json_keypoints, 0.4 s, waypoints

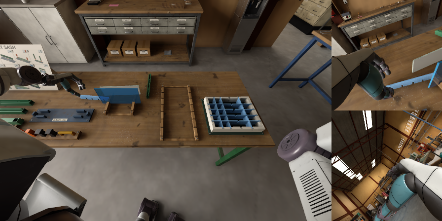R 513 -531 1575, 75 -64 15, -66 -69 30, 119, tips 21 -14 152, 30 130 154, 6 130 155. L 476 772 849, 11 -26 -96, -91 -41 1, 39, tips 21 -24 154, 33 -84 155, 9 -83 155. Base. Head 24 55. Camera 184 29 1427, 53 23 -82, 41 -91 0
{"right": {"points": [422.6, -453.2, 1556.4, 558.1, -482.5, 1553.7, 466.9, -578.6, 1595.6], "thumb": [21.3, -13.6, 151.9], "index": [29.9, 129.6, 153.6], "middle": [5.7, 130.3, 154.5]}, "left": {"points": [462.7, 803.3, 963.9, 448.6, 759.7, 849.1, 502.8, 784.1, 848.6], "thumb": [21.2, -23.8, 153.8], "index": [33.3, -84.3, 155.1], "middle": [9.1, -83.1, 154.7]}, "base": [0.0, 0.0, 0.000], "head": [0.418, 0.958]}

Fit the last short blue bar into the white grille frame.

{"right": {"points": [422.7, -453.3, 1556.4, 558.2, -482.4, 1553.7, 467.1, -578.7, 1595.7]}, "left": {"points": [473.0, 779.3, 963.9, 461.5, 747.1, 846.8, 502.4, 764.4, 846.4], "thumb": [21.2, -34.6, 152.9], "index": [33.3, -76.3, 154.1], "middle": [9.0, -76.7, 153.7]}, "base": [-0.1, 0.0, 0.000]}
